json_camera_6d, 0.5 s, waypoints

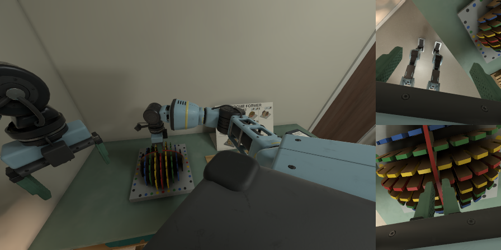R -140 123 636, 0 82 57, -17 -56 81, 13. L -261 118 300, 0 82 57, 66 -43 62, 110. Base. Head -49 34. Camera 624, 0 -83 -56
{"right": {"position": [-0.140, 0.123, 0.636], "rotation": [-0.986, 0.098, -0.136, -0.168, -0.560, 0.812], "gripper": 0.013}, "left": {"position": [-0.261, 0.118, 0.300], "rotation": [-0.752, -0.373, 0.543, 0.659, -0.425, 0.621], "gripper": 0.110}, "base": [0.000, 0.000, 0.000], "head": [-0.851, 0.600]}

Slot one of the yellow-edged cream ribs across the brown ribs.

{"right": {"position": [-0.111, 0.094, 0.615], "rotation": [-0.987, 0.084, -0.134, -0.158, -0.554, 0.817], "gripper": 0.016}, "left": {"position": [-0.261, 0.118, 0.301], "rotation": [-0.752, -0.372, 0.543, 0.659, -0.426, 0.620], "gripper": 0.110}, "base": [0.000, 0.000, 0.000], "head": [-0.851, 0.601]}
